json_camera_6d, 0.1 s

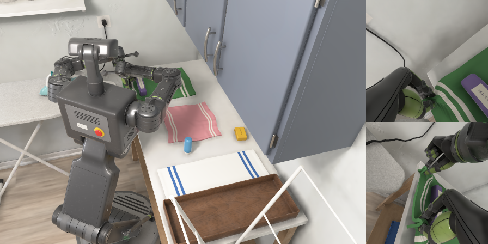R -313 -204 1895, 11 72 69, -3 -69 73, 0, tips 15 31 124, 23 47 124, 6 45 125, -10 43 56, -22 42 51. L -373 -308 2005, -3 73 69, 23 67 -70, 0, tips 15 -35 125, 24 -50 126, 6 -50 125, -10 -43 56, -22 -42 51. Base. Camera 1228, 4 -73 -68
{"right": {"position": [-0.313, -0.204, 1.895], "rotation": [-0.994, 0.097, 0.052, -0.029, -0.687, 0.726], "gripper": 0.000, "thumb": [0.015, 0.031, 0.124], "index": [0.023, 0.047, 0.124], "middle": [0.006, 0.045, 0.125], "ring": [-0.010, 0.043, 0.056], "little": [-0.022, 0.042, 0.051]}, "left": {"position": [-0.373, -0.308, 2.005], "rotation": [0.972, -0.137, 0.193, 0.234, 0.674, -0.701], "gripper": 0.000, "thumb": [0.015, -0.035, 0.125], "index": [0.024, -0.050, 0.126], "middle": [0.006, -0.050, 0.125], "ring": [-0.010, -0.043, 0.056], "little": [-0.022, -0.042, 0.051]}, "base": [0.000, 0.000, 0.000]}

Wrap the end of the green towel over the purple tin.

{"right": {"position": [-0.308, -0.205, 1.896], "rotation": [-0.997, 0.068, 0.022, -0.030, -0.677, 0.735], "gripper": 0.000, "thumb": [0.019, 0.067, 0.107], "index": [0.017, 0.030, 0.116], "middle": [0.003, 0.029, 0.114], "ring": [-0.010, 0.042, 0.056], "little": [-0.021, 0.041, 0.051]}, "left": {"position": [-0.366, -0.310, 2.006], "rotation": [0.972, -0.137, 0.193, 0.234, 0.674, -0.701], "gripper": 0.000, "thumb": [0.020, -0.074, 0.105], "index": [0.018, -0.030, 0.116], "middle": [0.004, -0.033, 0.114], "ring": [-0.010, -0.043, 0.056], "little": [-0.021, -0.041, 0.051]}, "base": [0.000, 0.000, 0.000]}
